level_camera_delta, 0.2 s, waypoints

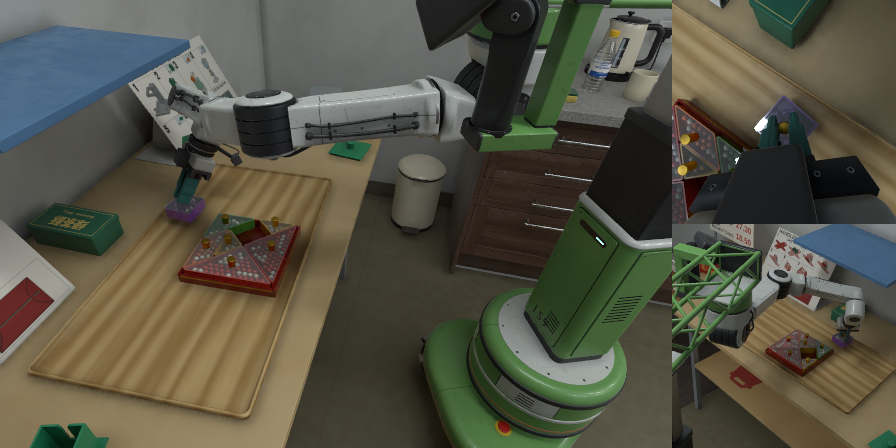R -352 587 813, -43 86 -28, -55 0 83, 17. Base. Camera 667, 2 63 78, 100 -4 0

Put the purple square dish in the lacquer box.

R513461494500506500483 B500500500
